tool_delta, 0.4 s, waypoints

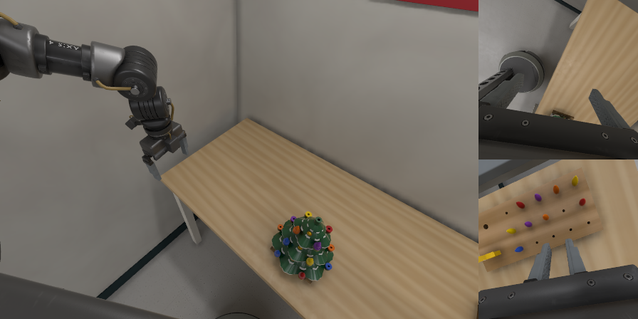R 645 722 -38, 22 94 -27, -78 0 -62, 25. L -206 476 422, 0 100 0, 52 0 85, 110. Base. Camera 814, 0 74 67, 100 0 0

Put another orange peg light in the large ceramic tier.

R549481540502499497500 L500500500500500500500 B501500500
